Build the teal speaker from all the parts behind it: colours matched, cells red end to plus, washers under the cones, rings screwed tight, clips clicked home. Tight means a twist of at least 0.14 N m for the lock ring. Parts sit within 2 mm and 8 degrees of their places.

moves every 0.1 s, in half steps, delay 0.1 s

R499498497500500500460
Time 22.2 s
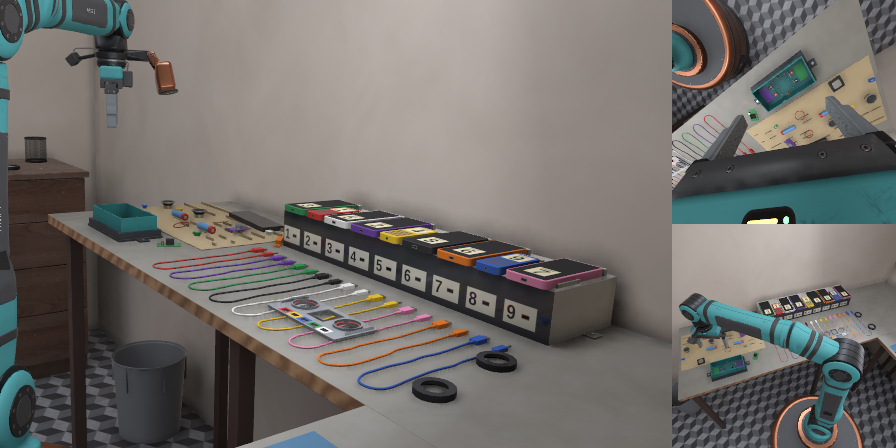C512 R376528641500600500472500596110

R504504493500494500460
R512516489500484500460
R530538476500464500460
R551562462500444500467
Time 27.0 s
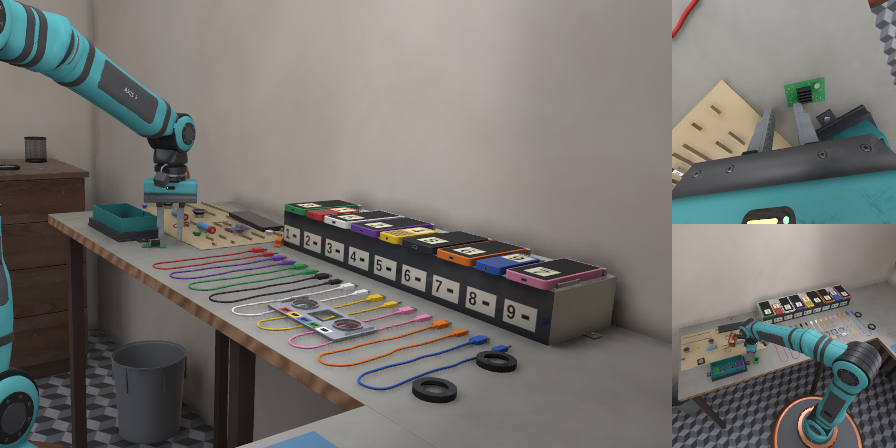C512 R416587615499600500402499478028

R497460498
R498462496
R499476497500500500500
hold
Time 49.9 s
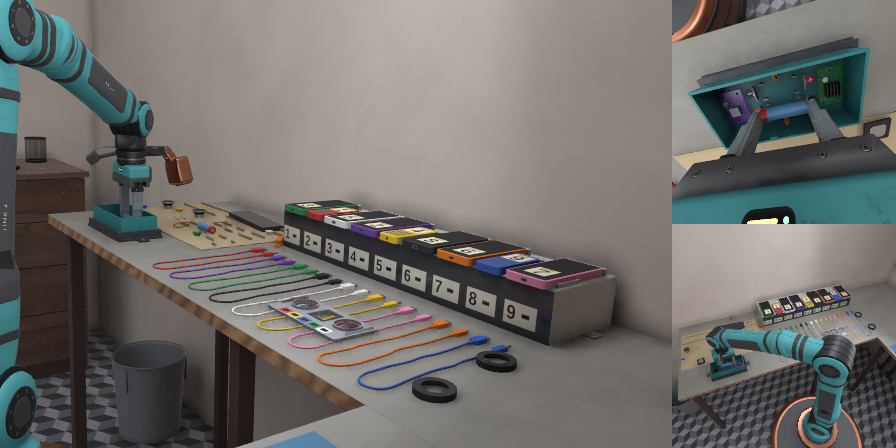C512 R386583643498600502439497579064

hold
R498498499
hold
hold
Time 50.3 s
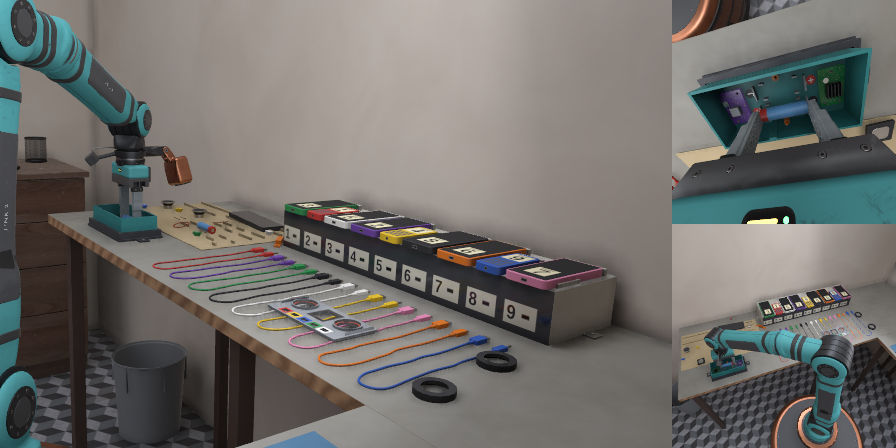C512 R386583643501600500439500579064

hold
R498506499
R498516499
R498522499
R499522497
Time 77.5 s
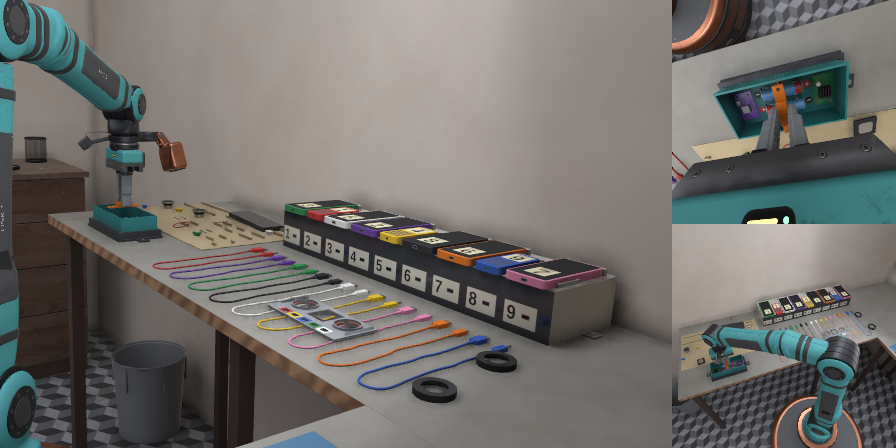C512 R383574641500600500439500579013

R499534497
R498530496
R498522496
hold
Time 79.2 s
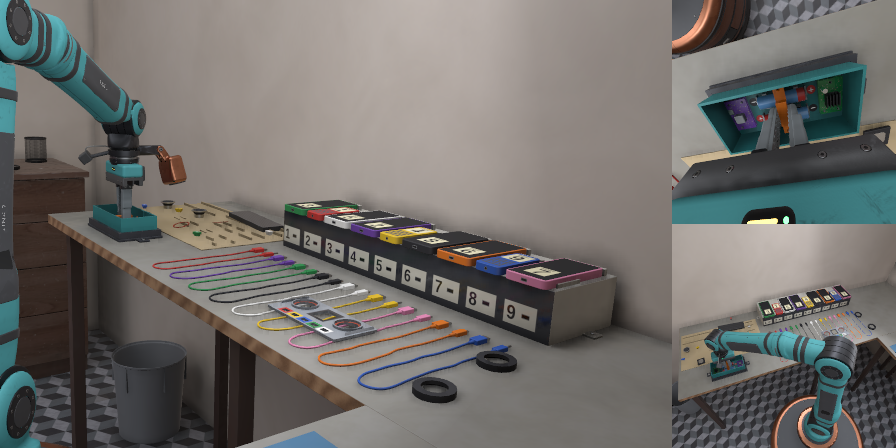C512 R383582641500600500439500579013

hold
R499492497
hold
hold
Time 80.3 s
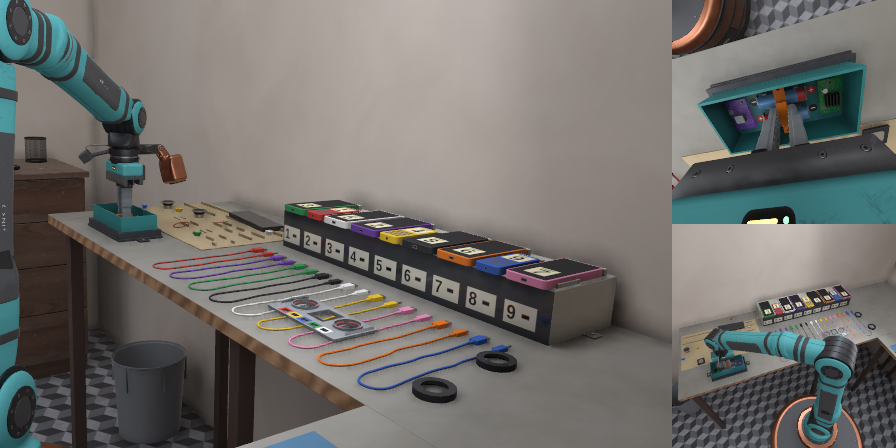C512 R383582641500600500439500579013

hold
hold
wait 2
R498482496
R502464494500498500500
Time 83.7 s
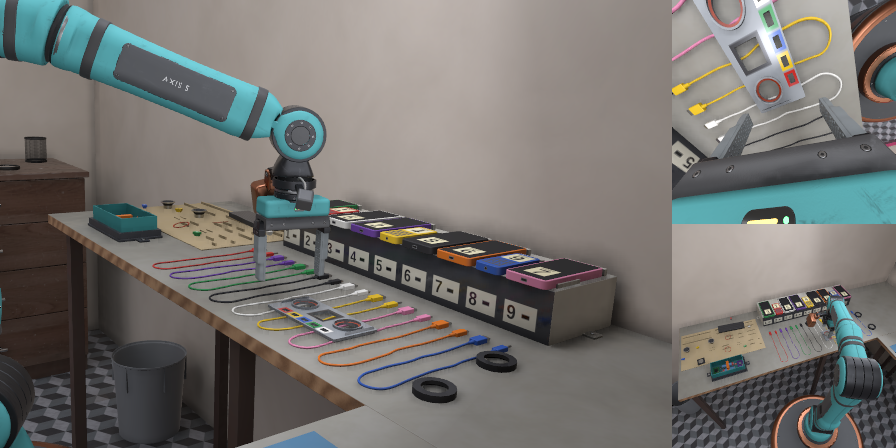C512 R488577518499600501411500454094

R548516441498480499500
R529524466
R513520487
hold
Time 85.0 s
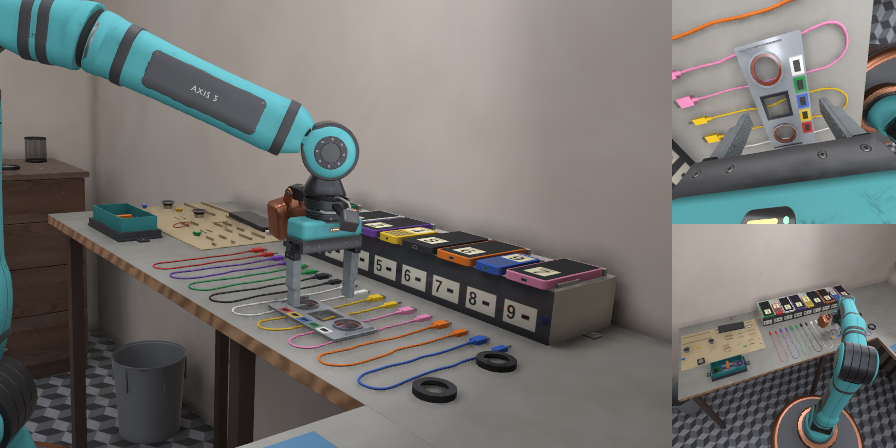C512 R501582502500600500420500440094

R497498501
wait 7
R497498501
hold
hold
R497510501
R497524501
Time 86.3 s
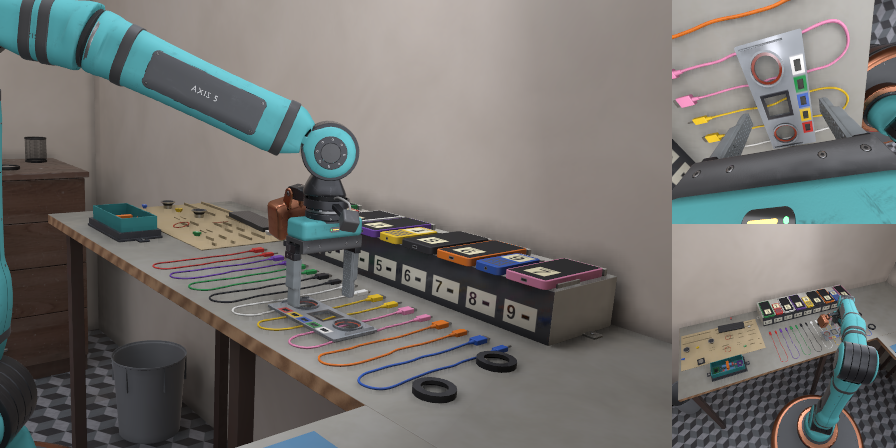C512 R501582502500600500420500440094

R496534502
R497534501
R497524501
R499512502
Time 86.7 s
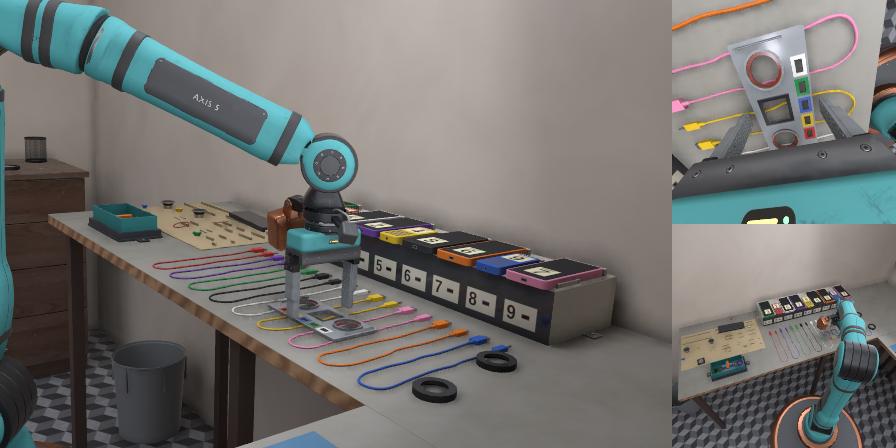C512 R501587503500600500420500440094

R499504502
R497500501
R498498499501500498477
hold
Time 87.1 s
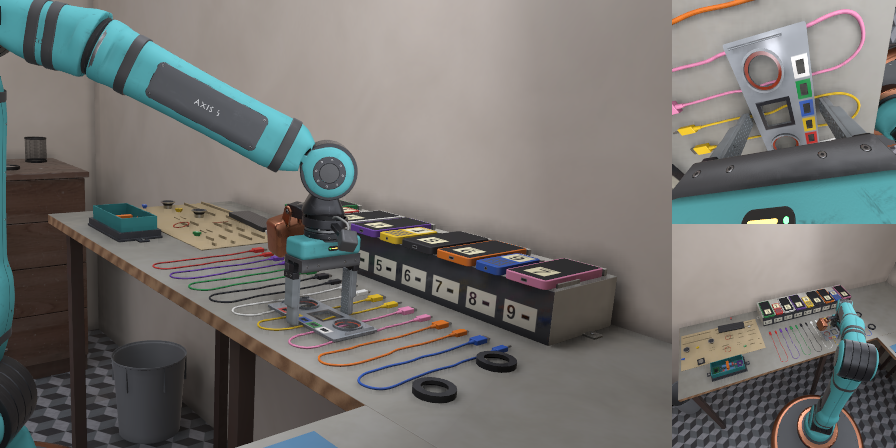C512 R501589503500600500420500440094

hold
R497498501
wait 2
R497484501
R494468506
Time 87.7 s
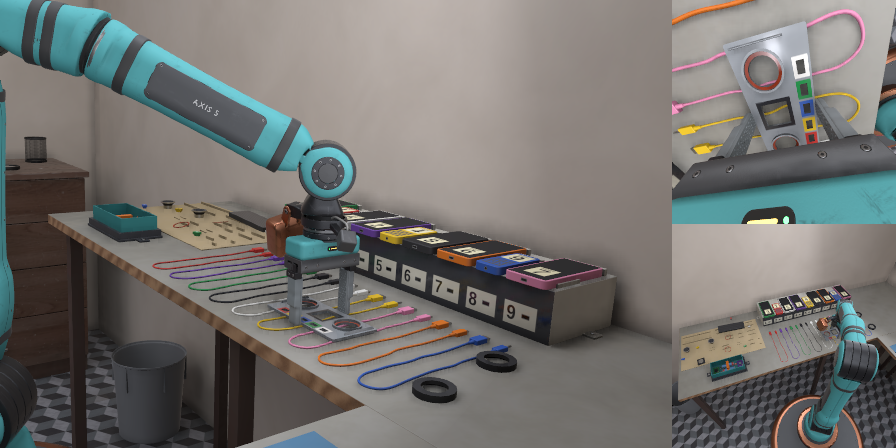C512 R501589503500600500420501440083

R478446526
R460438550
R436450580
R421470599
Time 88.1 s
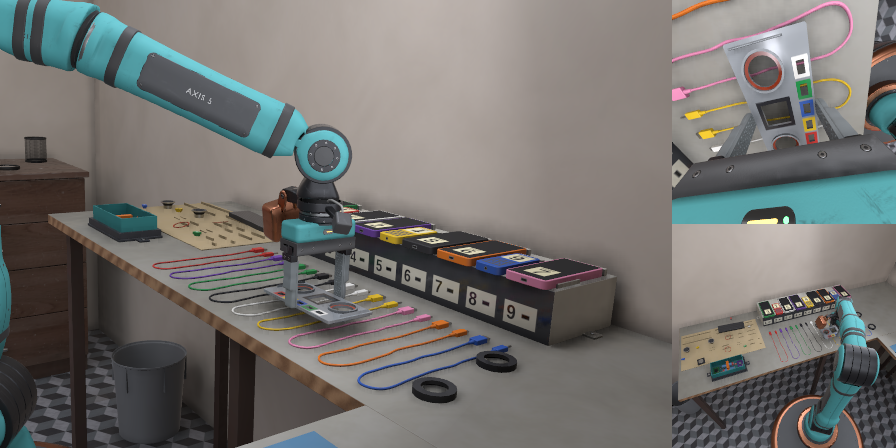C512 R498582507501600500420501440083

R410486613
R406490618502498501500
R405490620
R405490620
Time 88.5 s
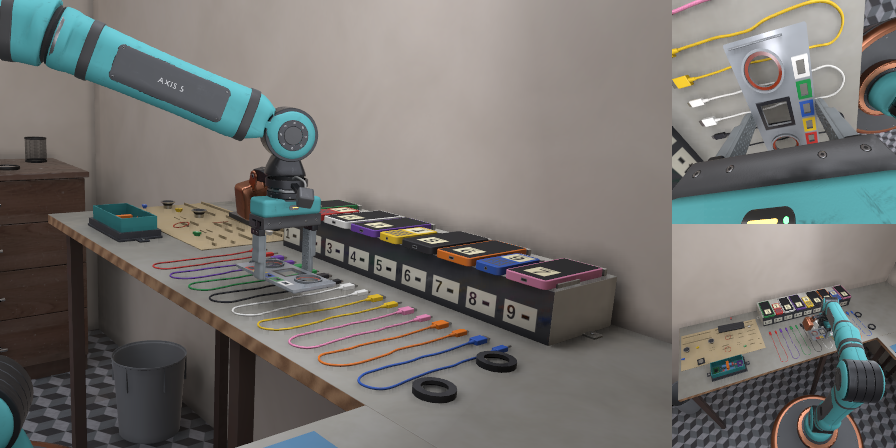C512 R483578525501600499420500440083

R405490620
R405490620
R406490618
R406490618
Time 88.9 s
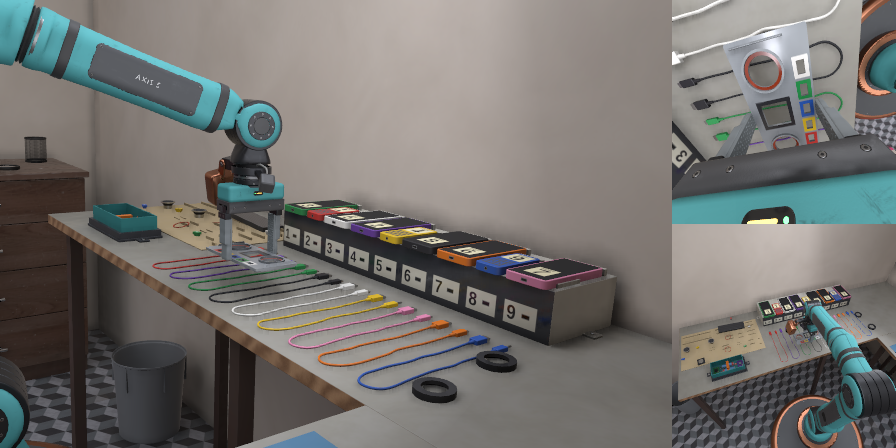C512 R466576547501600499420500439083

R405490620
R405490620
R405490620
R405490620
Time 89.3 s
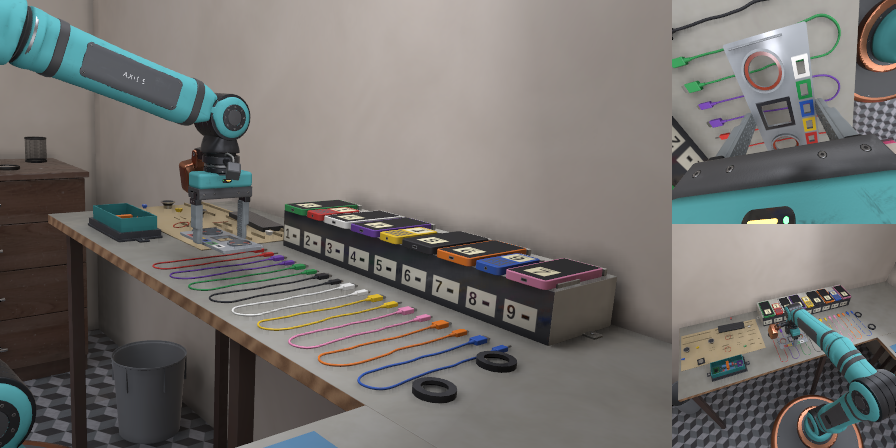C512 R451575566501600500420500439083

R405490620
R405490620
R405492620
R405490620
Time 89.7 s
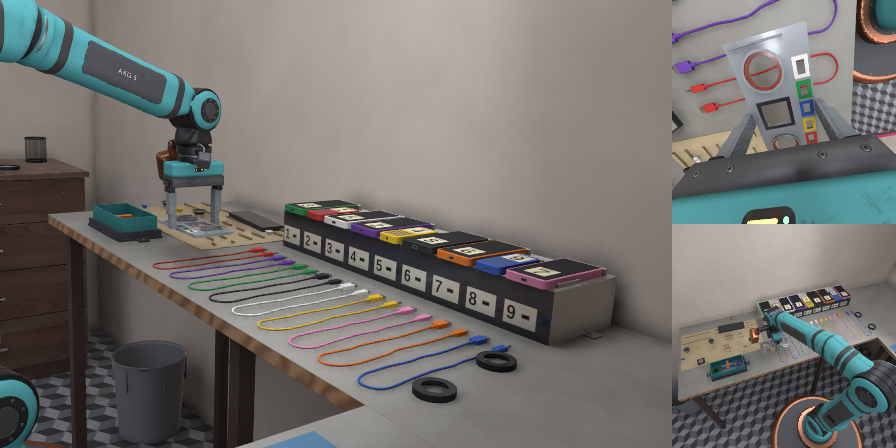C512 R434573587501600500420501439083

R405490620502498501500
R405490620
R405490620
R405490620
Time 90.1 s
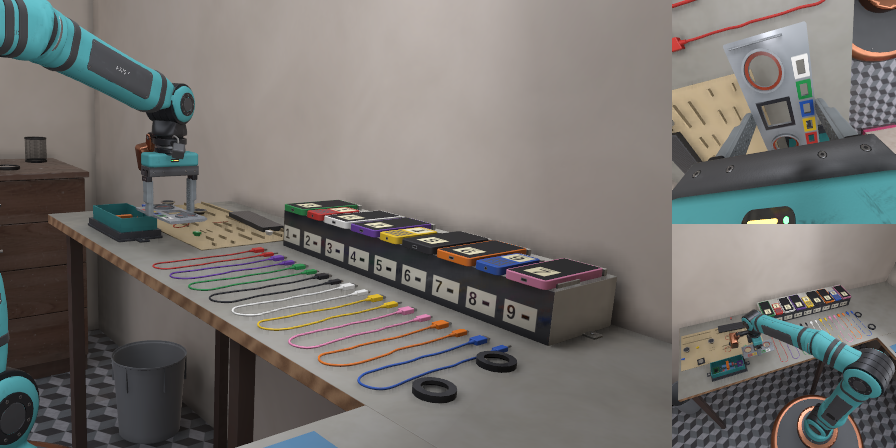C512 R417572608501600500421501439083

R406490618
R408492616
R418494604
R432498587
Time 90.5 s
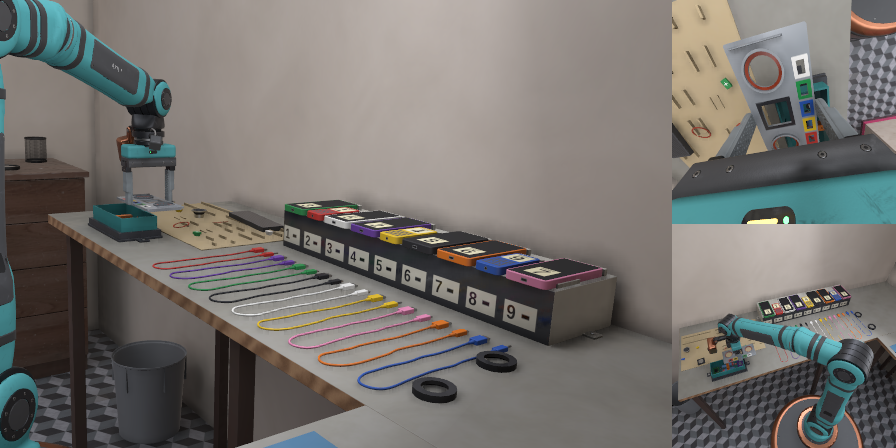C512 R398570632501600500421501439083

R453508558
R474518533
R489518514
hold
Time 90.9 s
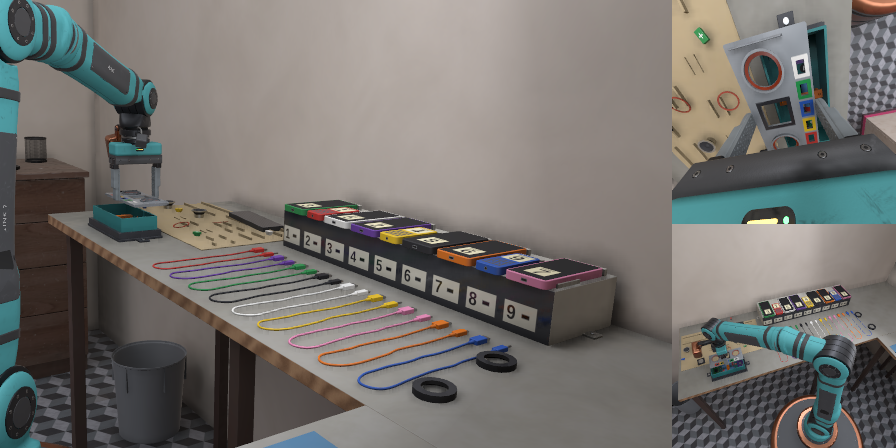C512 R389571645501600500421500439083

hold
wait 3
R499496497
R501496496
hold
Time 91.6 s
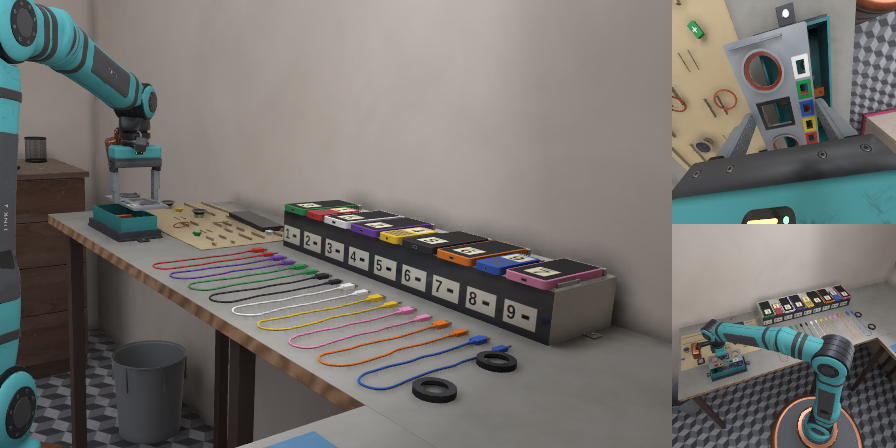C512 R388573645500600500421500439083

hold
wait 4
R488504490
R476510482503500499500
R468516476
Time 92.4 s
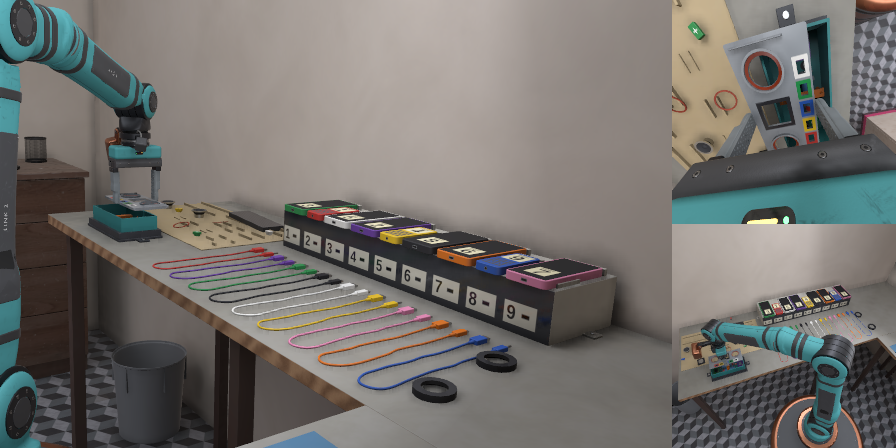C512 R388573645500600500421500439083

R469516478504500498500
R479512484
R489508491
R496500495
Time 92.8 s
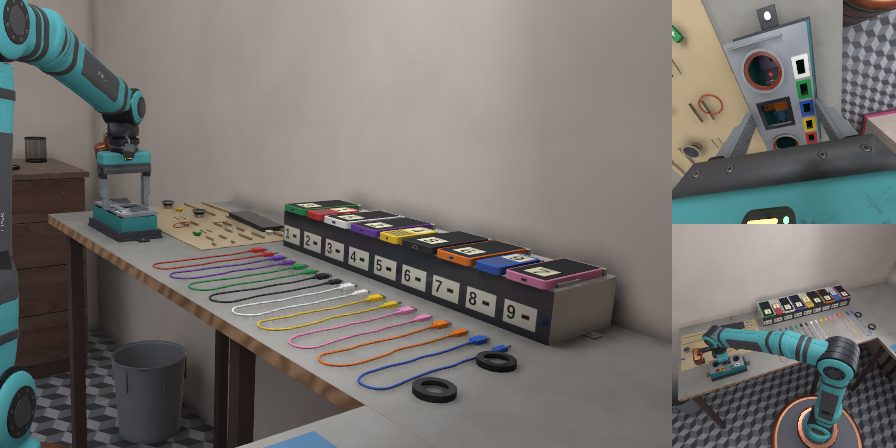C512 R383576642501600502421502439083

R499500494
R500500493
R498500492
R499502494500500500500
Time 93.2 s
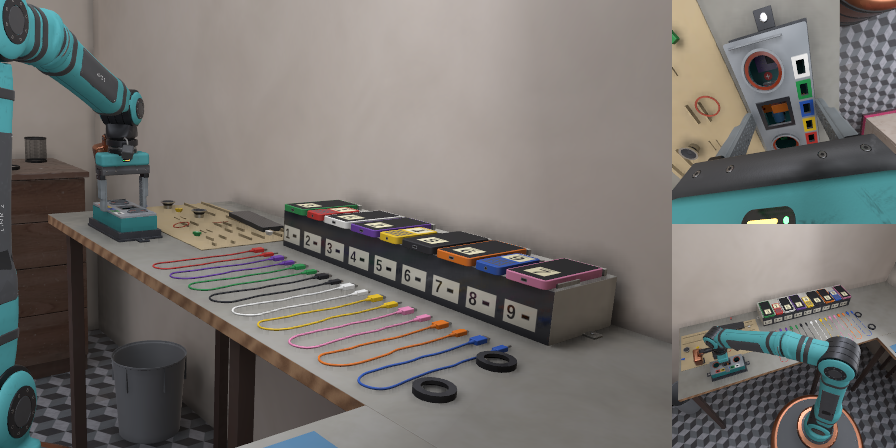C512 R383577641501600502421502439083

R499502497
R499502497497500501500
R500502500496500502500
hold
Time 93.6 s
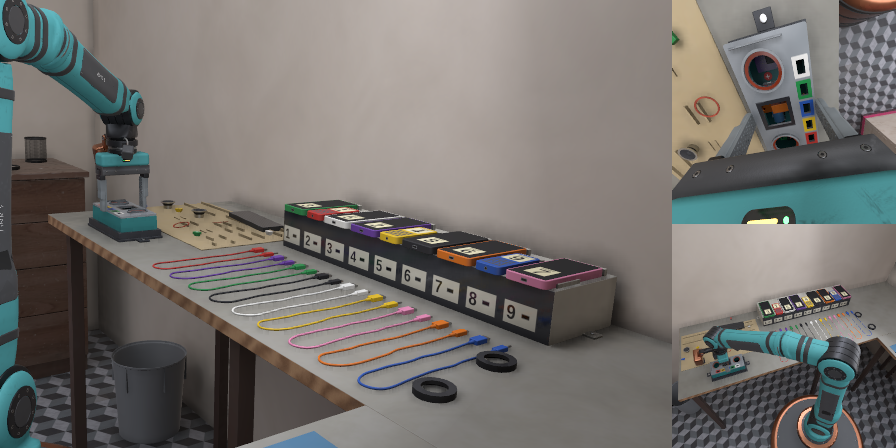C512 R383577641501600501421501439083

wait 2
R498510499
R498518499
R498524499
R498530499
hold
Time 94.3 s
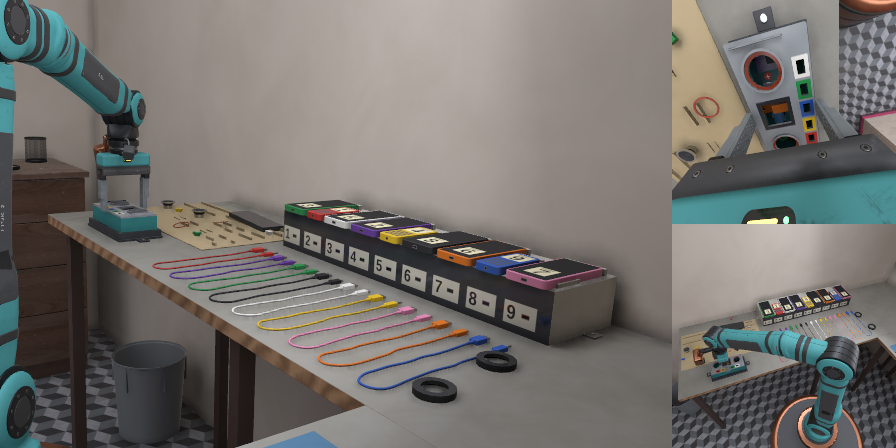C512 R383577641500600500421500439083

hold
R499520497
R499510497
R499500497
R499492497
hold
R499490497
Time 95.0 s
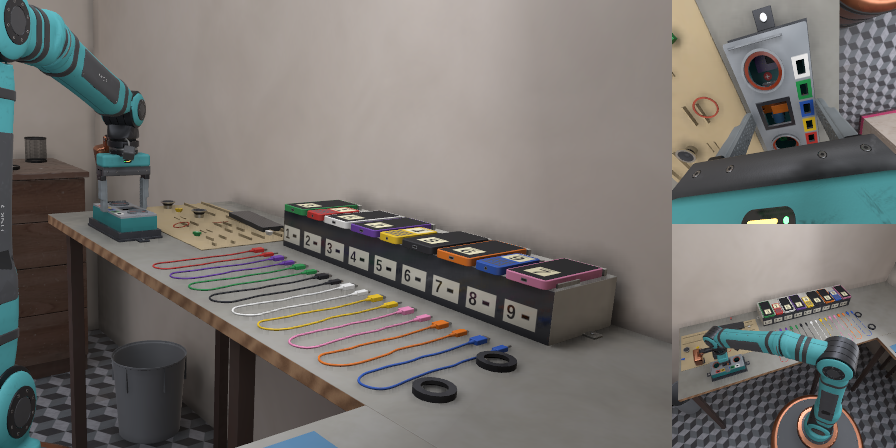C512 R383577641500600500421500439083

hold
hold
hold
hold
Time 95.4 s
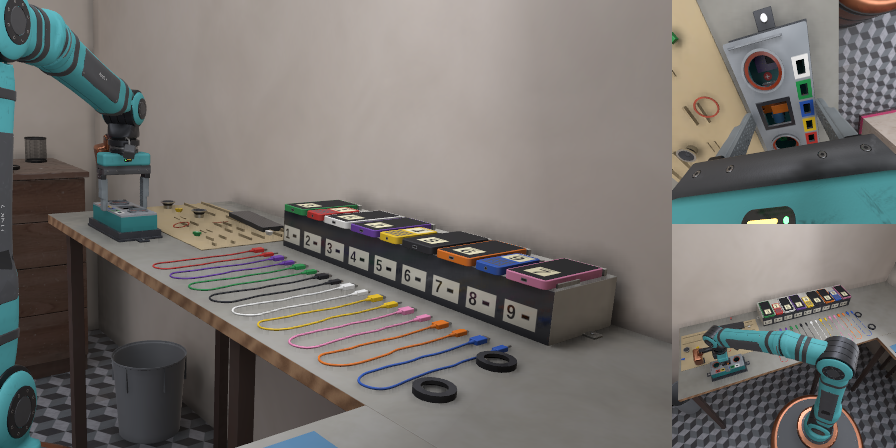C512 R383576641499600500421500439083

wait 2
R498500499
R498504499501500498510
R498504499501500498506
hold
R499500497
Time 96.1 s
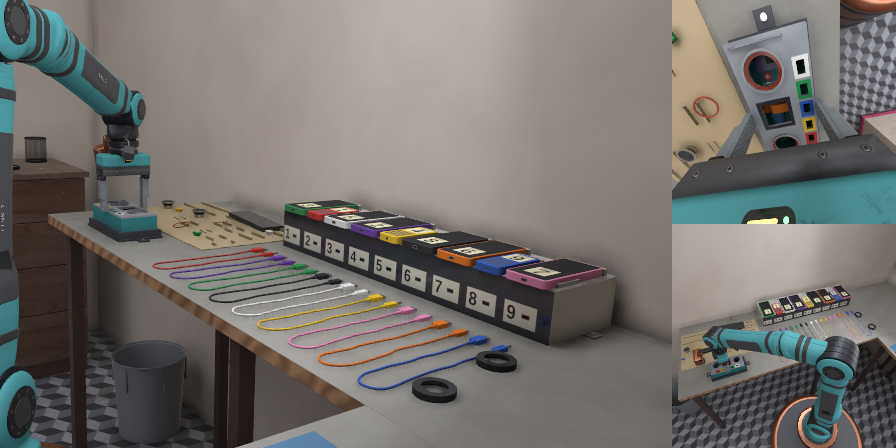C512 R383577641500600500421500439083

hold
hold
R499498497500500500500
hold
hold
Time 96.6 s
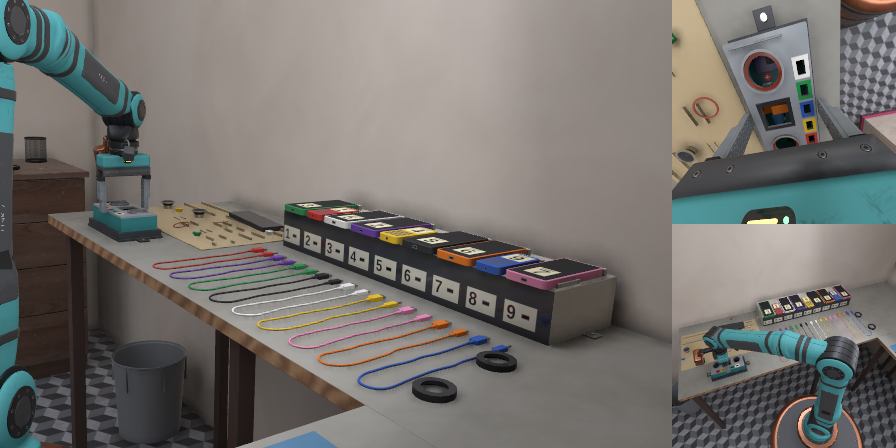C512 R383577641500600500421500439089

R500482500500502500500
R505468503501508498500
R525458516505528496500
R550464530507552493462
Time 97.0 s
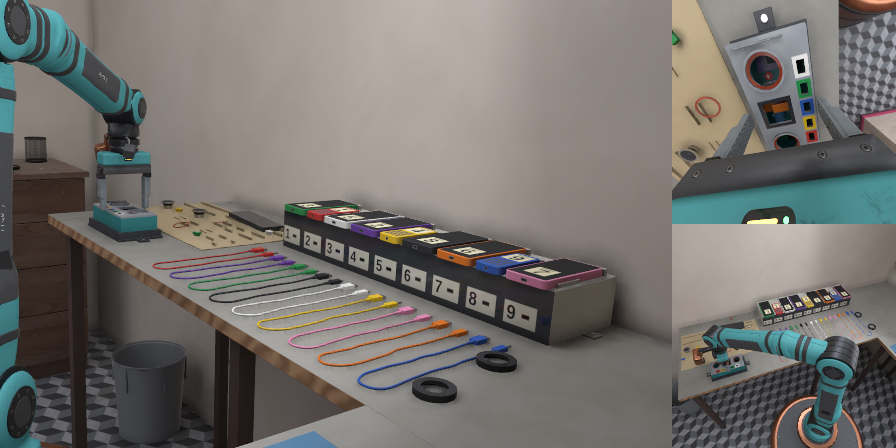C512 R383575641500600500420500440089

R574476544513576492500
R588486552517590489500
R590492556520596491500
R591496554520594491500
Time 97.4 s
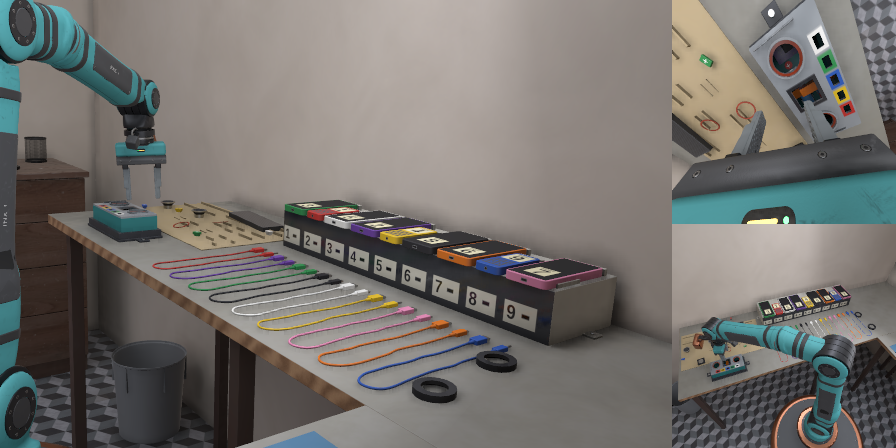C512 R395571648505600505403507477051

R578522549520582494500
R566546538518566495500
R538558522512540496500
R518548509
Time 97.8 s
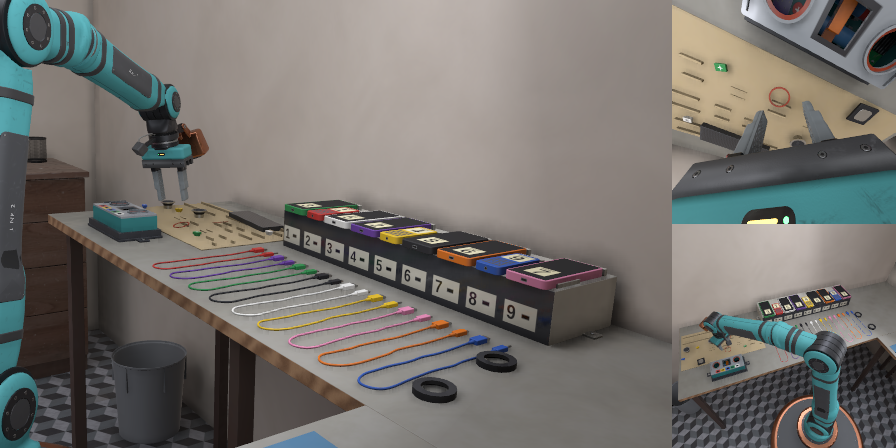C512 R409574658513598512405509530051

R503526499
R499510497501500498500
hold
hold
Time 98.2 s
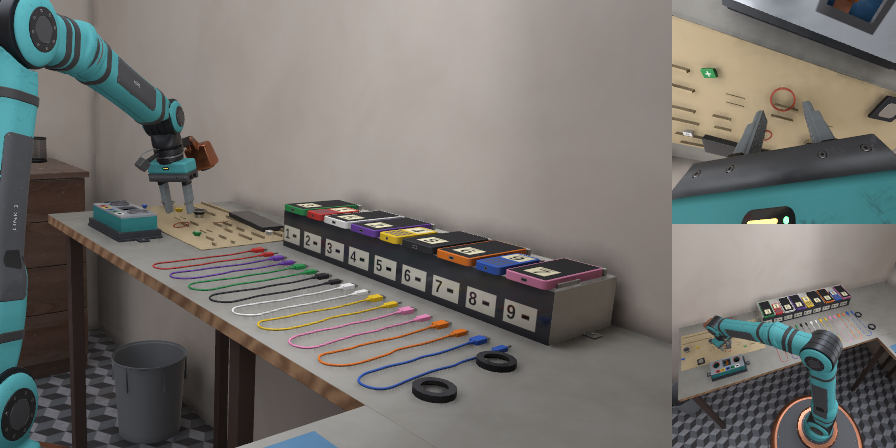C512 R412581659515598513408509538051

hold
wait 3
R501510498
R504522501
R505534503503500499500
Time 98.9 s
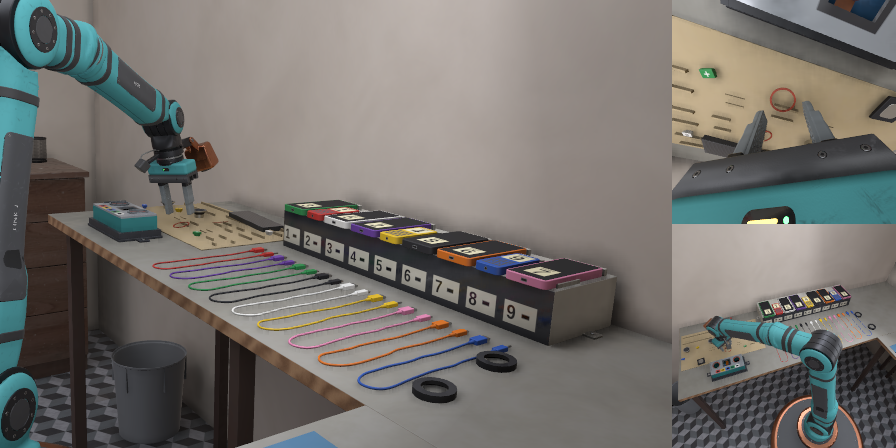C512 R412582659516598513408510538051

R505532503
R502522501
R501512498
hold
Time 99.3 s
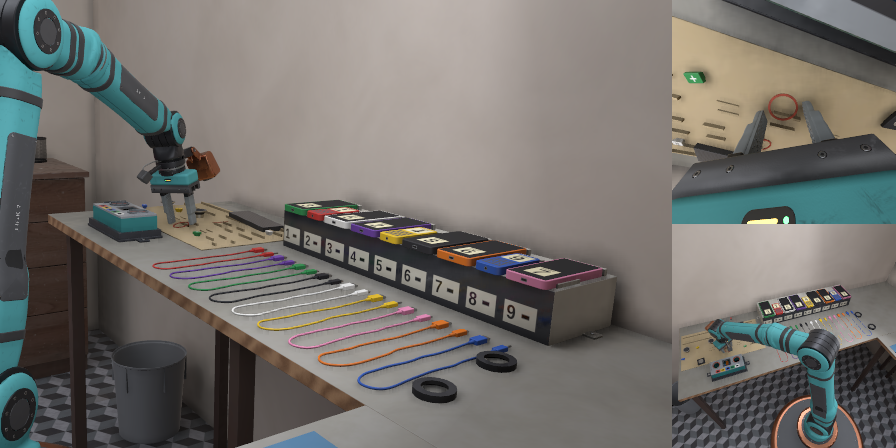C512 R413587660516598514408509538051

hold
hold
R498498499500500500484
hold
hold
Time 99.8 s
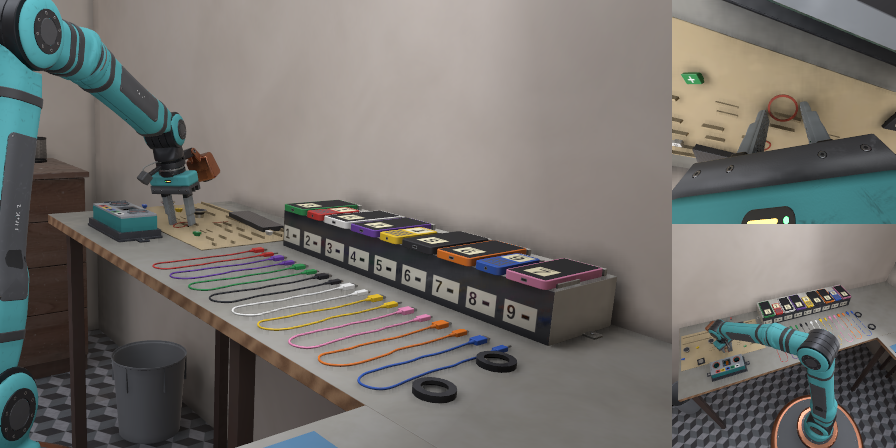C512 R413588660516598514408509538040

hold
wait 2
R499484497
R498468499
R492438497500496500500
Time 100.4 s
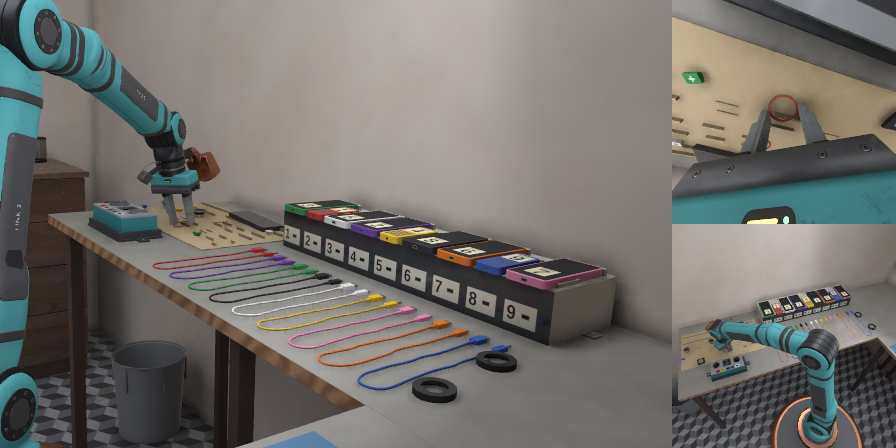C512 R413588660516598514408509538039

R482418495499486502500
R453418491498464506500
R424436489498440511500
R401460488501422513500
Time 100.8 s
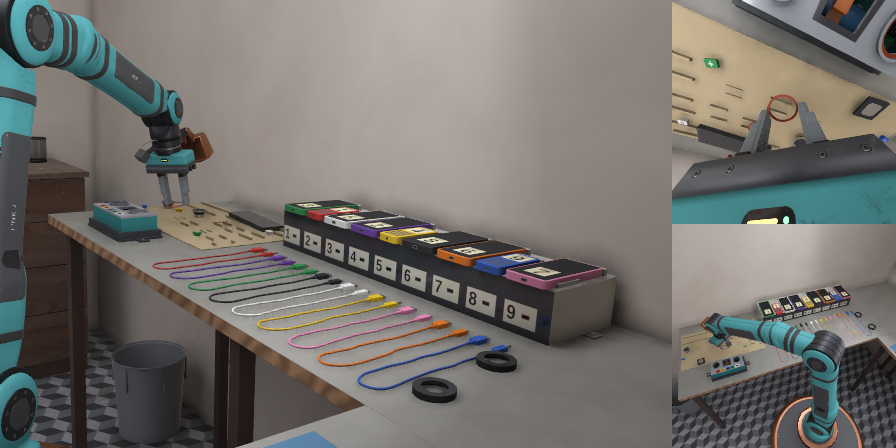C512 R408574659512598515404508525039

R392474487506414513500
R388482485508412513500
R391484484511416512500
R402488486512424510500
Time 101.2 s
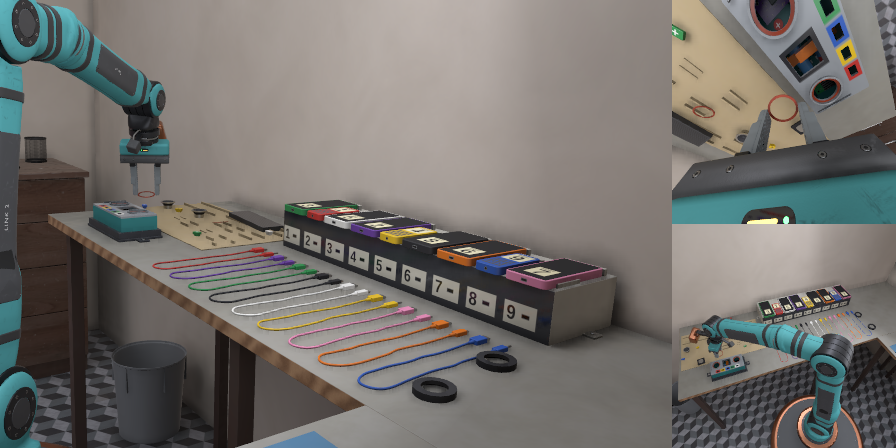C512 R389569657496598520404501473039

R418494490513438509500
R445506493510458507500
R468520494507476504500
R486518496
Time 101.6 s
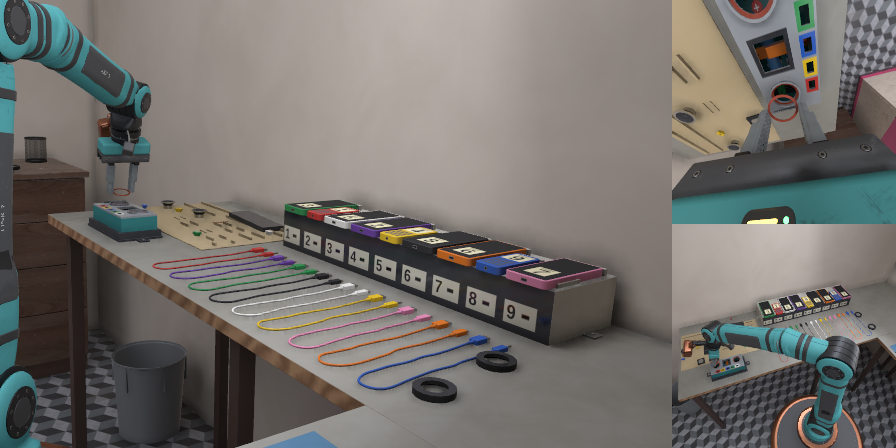C512 R376569656484596523419501441039

hold
hold
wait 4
R502508497
R503518495
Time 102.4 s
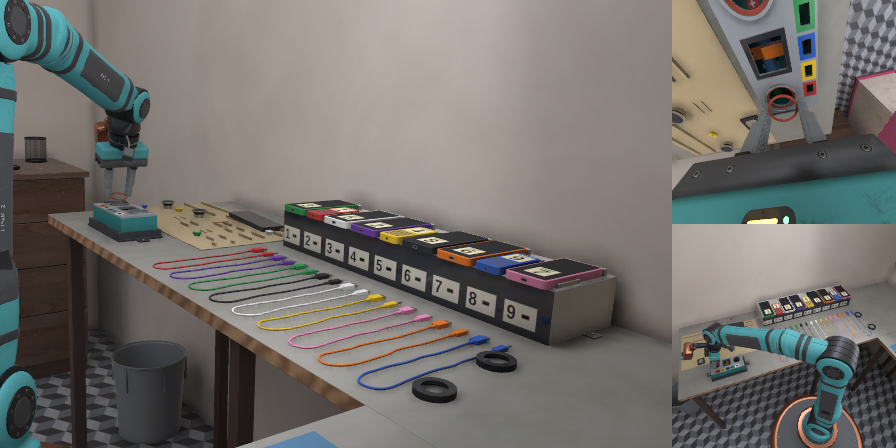C512 R375571655482596524421500439039

R504518493
R503508492
R502500494
hold
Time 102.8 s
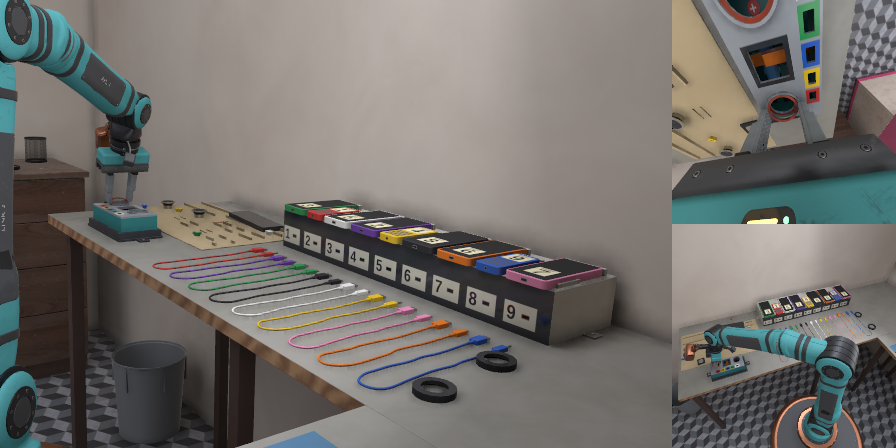C512 R375574655482596524421500439039

hold
hold
R499496497500500500510
R499496497500500500506
